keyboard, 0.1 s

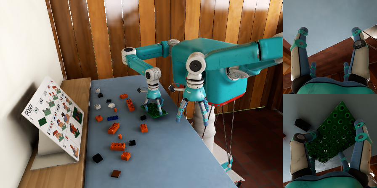R 41 608 1076, -1 100 -1, 89 1 45, 78, tips 0 -46 123, 78 0 120, 0 45 123, -78 0 121. L 183 441 711, 0 100 0, -45 0 89, 126, tips 0 73 123, 73 0 123, 0 -73 123, -73 0 123. Base. Camera 651, -2 43 90, 100 5 0

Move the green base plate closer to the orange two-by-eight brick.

R> a2 f8 w5 i1 q4 x15 ring -1 0 -1
